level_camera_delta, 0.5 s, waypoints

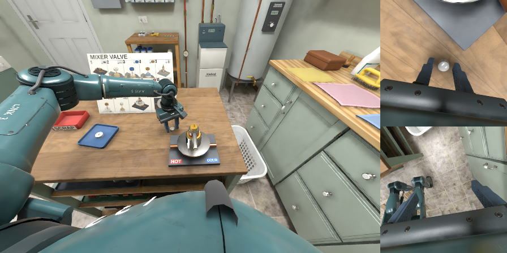R 480 213 123, 0 100 0, 99 0 -17, 110. L -87 453 431, -1 100 -1, -85 -1 -52, 39. Base. Head 10 46. Camera 469, 0 72 70, 100 0 0

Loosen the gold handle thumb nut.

R500500500 L528403468500500500504 B500500500
